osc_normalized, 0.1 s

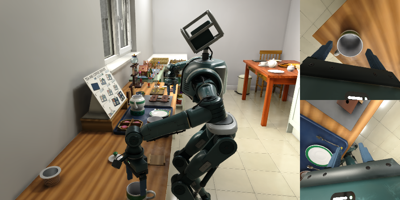R 240 -421 873, 0 0 -100, -71 -71 0, 49. L 323 624 822, 0 1 -100, 64 -77 -1, 97. Base. Camera 160 1317 1411, 14 -94 -33, -99 -14 -2

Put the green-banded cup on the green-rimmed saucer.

[0.000, 0.000, 0.000, 0.000, 0.000, 0.000, 0.10, 0.004, 0.001, -0.039, 0.000, 0.000, 0.000, -0.76, 0.000, 0.000, 0.000]
